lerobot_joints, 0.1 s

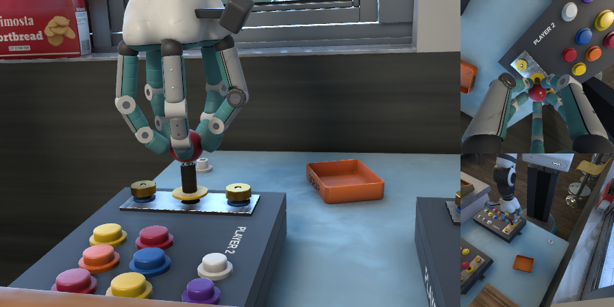R joints 1 38 109 0 33 -163, 564 -9 920, 1 0 -100, -95 31 -1, 32, tips 0 -24 146, 23 -8 147, 14 19 147, -14 19 147, -24 -8 147. Torso joints 765. Base. Camera 619 -515 1050, -2 96 -28, 100 1 -5
{"j1.pos": 1.2, "j2.pos": 37.5, "j3.pos": 109.1, "j4.pos": 0.4, "j5.pos": 32.9, "j6.pos": -163.2, "grip.pos": 20, "thumb_x.pos": 0.0, "thumb_y.pos": -24.4, "thumb_z.pos": 146.0, "index_x.pos": 22.9, "index_y.pos": -7.8, "index_z.pos": 147.0, "middle_x.pos": 13.8, "middle_y.pos": 19.3, "middle_z.pos": 146.6, "ring_x.pos": -13.9, "ring_y.pos": 19.3, "ring_z.pos": 146.8, "little_x.pos": -23.6, "little_y.pos": -7.5, "little_z.pos": 146.8, "t1.pos": 765.3, "forward.pos": 0.0, "left.pos": 0.0, "turn_left.pos": 0.0}

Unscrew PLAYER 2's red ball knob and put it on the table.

{"j1.pos": 1.2, "j2.pos": 37.5, "j3.pos": 109.1, "j4.pos": 0.4, "j5.pos": 32.9, "j6.pos": -163.2, "grip.pos": 25, "thumb_x.pos": 0.0, "thumb_y.pos": -27.6, "thumb_z.pos": 146.1, "index_x.pos": 26.1, "index_y.pos": -8.8, "index_z.pos": 147.0, "middle_x.pos": 16.1, "middle_y.pos": 21.6, "middle_z.pos": 146.8, "ring_x.pos": -16.2, "ring_y.pos": 21.6, "ring_z.pos": 147.0, "little_x.pos": -26.8, "little_y.pos": -8.4, "little_z.pos": 146.8, "t1.pos": 765.3, "forward.pos": -0.1, "left.pos": -0.2, "turn_left.pos": 0.0}
